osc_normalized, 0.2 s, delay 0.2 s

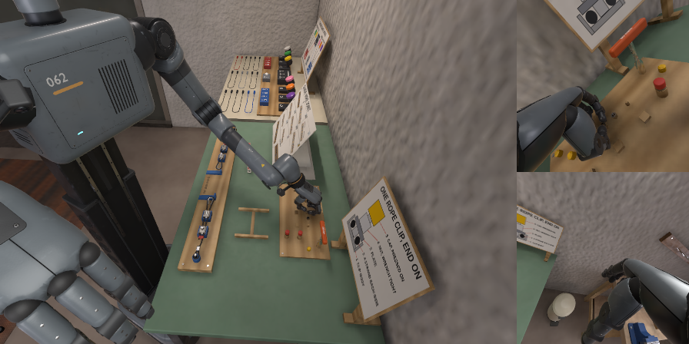R 476 -283 532, 0 0 -100, 100 0 0, 96, tips 17 -13 122, 29 106 123, 6 107 125, -18 107 121. L 559 337 17, 0 0 -100, -98 -21 0, 0, tips 17 -35 107, 25 -55 109, 6 -44 71, -13 -40 63. Base. Camera 671 -300 794, -34 65 -68, 88 47 2

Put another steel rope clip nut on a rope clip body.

[0.000, 0.000, 0.000, 0.000, 0.000, 0.000, -1.00, 0.000, 0.000, 0.000, 0.000, 0.000, 0.000, 0.000, 0.000, 0.000, 0.000, 0.000, 0.000, -0.010, -0.004, 0.061, 0.000, 0.000, 0.000, 1.00, 0.000, 0.000, 0.000, 0.000, 0.000, 0.000, 0.000, 0.000, 0.000, 0.000, 0.000, 0.000, 0.000, 0.000, 0.000]
